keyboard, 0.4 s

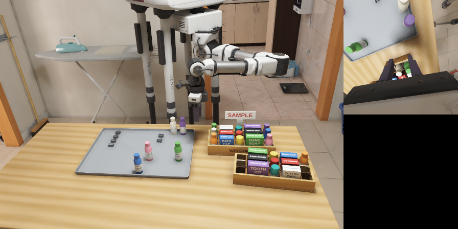R 68 624 1092, 0 100 -2, 30 1 95, 38. Base. Camera 759, -4 49 87, 100 7 0

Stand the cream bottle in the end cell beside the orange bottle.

> a77 f6 w52 e1
